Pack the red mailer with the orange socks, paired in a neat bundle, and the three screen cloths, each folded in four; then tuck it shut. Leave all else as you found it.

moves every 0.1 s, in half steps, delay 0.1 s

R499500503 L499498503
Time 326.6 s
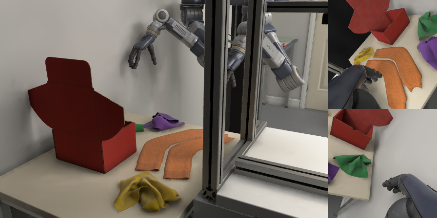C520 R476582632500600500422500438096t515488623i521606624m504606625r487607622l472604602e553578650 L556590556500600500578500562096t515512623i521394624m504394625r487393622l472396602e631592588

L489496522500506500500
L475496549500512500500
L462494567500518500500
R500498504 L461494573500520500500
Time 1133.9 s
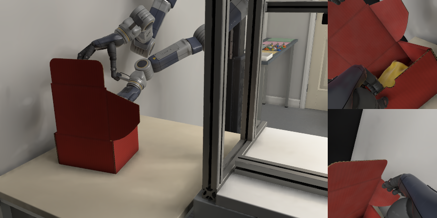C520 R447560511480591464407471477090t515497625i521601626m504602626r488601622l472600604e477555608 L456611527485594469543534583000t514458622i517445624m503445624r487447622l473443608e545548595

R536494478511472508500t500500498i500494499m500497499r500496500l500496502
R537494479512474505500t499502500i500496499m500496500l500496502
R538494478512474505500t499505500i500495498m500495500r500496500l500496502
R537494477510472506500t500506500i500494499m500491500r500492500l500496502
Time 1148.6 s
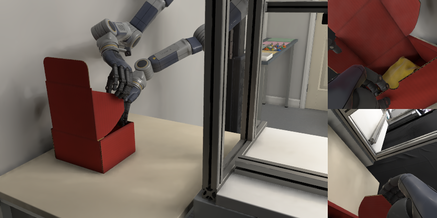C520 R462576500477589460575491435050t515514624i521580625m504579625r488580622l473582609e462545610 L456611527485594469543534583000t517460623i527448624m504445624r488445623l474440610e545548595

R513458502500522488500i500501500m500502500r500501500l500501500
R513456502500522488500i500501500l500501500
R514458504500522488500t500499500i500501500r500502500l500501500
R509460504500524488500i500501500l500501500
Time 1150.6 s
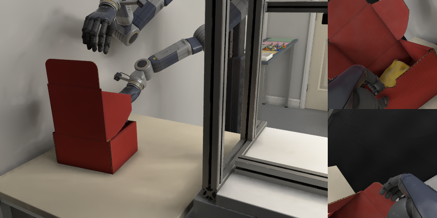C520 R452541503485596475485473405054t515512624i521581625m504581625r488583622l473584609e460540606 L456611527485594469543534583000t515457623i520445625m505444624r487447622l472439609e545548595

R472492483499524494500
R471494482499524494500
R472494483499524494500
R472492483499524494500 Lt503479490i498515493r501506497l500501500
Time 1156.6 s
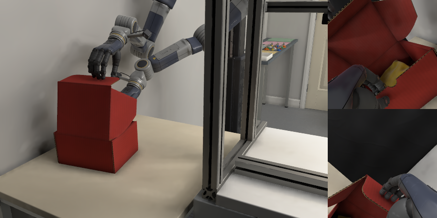C520 R453566514486592464467461414054t515512624i521582625m504580625r488582621l473584609e475562626 L456611527485594469543534584000t516458623i522445625m505445624r488447623l473443609e545548595

R499514494500500500500m500499500
R500512491498500501500m500500501
R499512489498500501500m500502501
R499512489497500499500
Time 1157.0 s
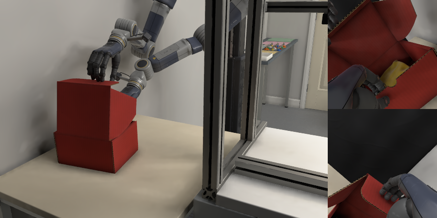C520 R452568512485591462468459415053t515512624i521582625m504578625r488582621l473584609e476562626 L456611527485594469543534584000t516458623i522445625m505445624r488447623l473443609e545548595

R499510489m500502501
R499510489498500501500m500502501
R499510489498500501500m500502501
R499510489498500501500
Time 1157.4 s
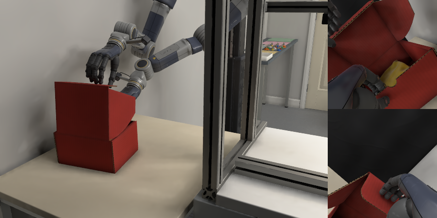C520 R451570510485590460468457415054t515512624i521582625m504581625r488582621l473584609e476562626 L456611527485594469543534584000t516458623i522445625m505445624r488447623l473443609e545548595

R499510489498500501500m500501500
R498510488
R498510488498500501500
R497508490
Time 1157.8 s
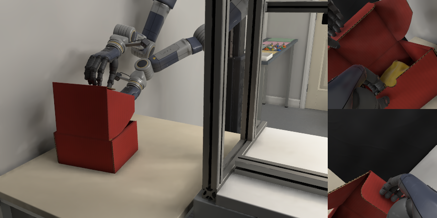C520 R450571507484589458469455416055t515512624i521582625m504583625r488582621l473584609e476562625 L456611527485594469543534584000t516458623i522445625m505445624r488447623l473443609e545548595

R497510490497500499500 Lt503479490i498518492m500502500
R498510488
R499510489500500500500
R499508489 Li492519490
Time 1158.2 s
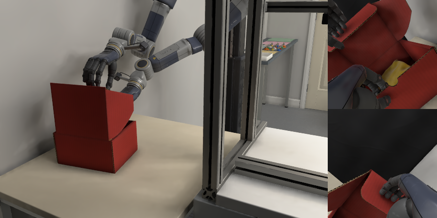C520 R449572505484588456469453417055t515512624i521582625m504583625r488582621l473584609e476562624 L456611527485594469543534584000t520458623i528445625m505445625r488447622l473443609e545548595

R501506493500500500500
Rm500499500
hold
Rm500498500
R503502501 Lt499479490
R506498506503500501500
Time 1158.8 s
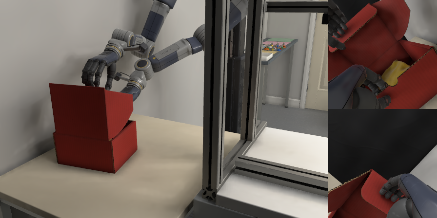C520 R449573504484588456469453418055t515512624i521582625m504582625r488582621l473584609e476561623 L456611527485594469543534584000t519458623i526445625m505446625r488447622l473443609e545548595

R508494514504500500500
R510492517505500497500
R510490517505500497500i500498500
R510490517506500499500i500499500
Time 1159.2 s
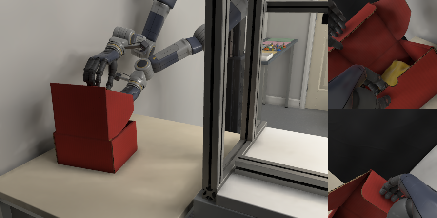C520 R450572507484589457468455417055t515512624i521582625m504581625r488582621l473584609e476562624 L456611527485594469543534584000t519458623i526445625m505446625r488447622l473443609e545548595

R509488516506500499500 Lt498479490
R505482509506500499500
R502476499505500497500
R501472493507500496500
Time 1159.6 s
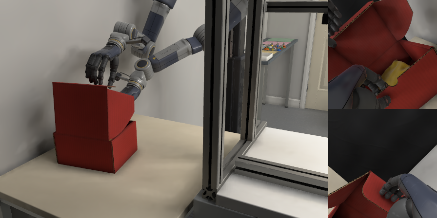C520 R451569510485591461468458415054t515512624i521581625m504582625r488582621l473584609e476562625 L456611527485594469543534584000t519458623i526445625m505446625r488447622l473443609e545548595

R502470495508500498500t500499500i500502500m500501500r500502500l500501500
R499468498506500499500m500502500
R498466501503500498500t500497500i500503500m500503500r500502500l500502500
R497464502503500498500m500503500
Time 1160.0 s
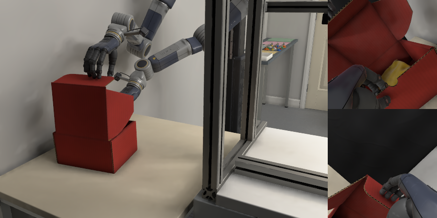C520 R451563509487593466467463413056t515512624i521583625m504583625r488583621l473585609e472558620 L456611527485594469543534584000t519458623i526445625m505445625r488447622l473443609e545548595

R495464503503500498500t500497500i500502500r500502500l500502500e474478487
R491464512504504495500
R487466521503508494500t500498500i500502500m500502500r500503500l500502500
R486466524503510494500
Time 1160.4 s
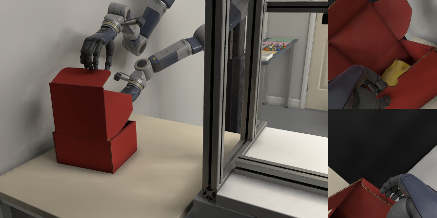C520 R449556510489594469465467412062t515509624i521585625m504585625r487585621l473588609e467554618 L456611527485594469543534584000t518458623i526445625m505445625r488447622l473443609e545548595

R487468521505510493500 Lt497480490m500502498
R492478514
R500492504501502497500
R503498501
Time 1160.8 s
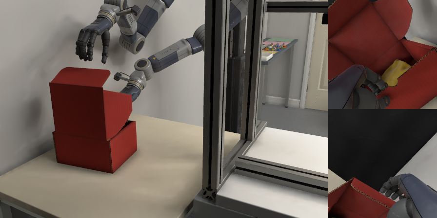C520 R446550514492596472458471414064t515508624i521586625m504587625r487587621l473589609e465552617 L456611527485594469543534584000t518458623i526446625m505445624r488447623l473443609e545548595

hold
hold
R501496502
R494490506499504498500e506502494
R484482512498510497500e516506488
